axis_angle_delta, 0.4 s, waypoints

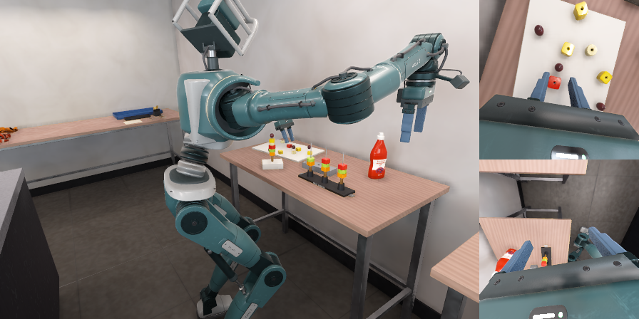R 468 -408 306, 0 0 -100, -87 -50 0, 110. L 520 436 58, 17 -39 -90, -91 -41 0, 38. Base. Camera -161 -979 518, 24 91 -34, 96 -28 -6

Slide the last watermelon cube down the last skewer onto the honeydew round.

right position: 0.0 0.0 0.0
left position: 0.2 0.8 -0.5; rotation: 0.98 -0.18 -0.06 0.3
base: 0.0 0.0 0.0
